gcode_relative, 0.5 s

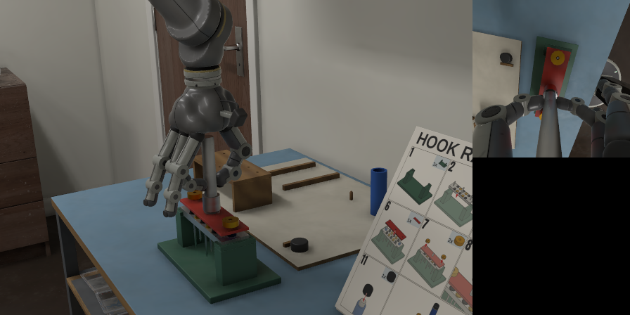R 482 -199 149, 0 0 -100, -100 -5 0, 17, tips 0 -23 158, 30 95 176, 0 17 159, -30 98 176. Base. Camera -24 -1138 540, 49 82 -31, 85 -53 -5

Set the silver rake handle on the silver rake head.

G91 G1 X-0.3 Y0.1 Z-0.1 A0.4 B0.0 C-51.6 S1.7
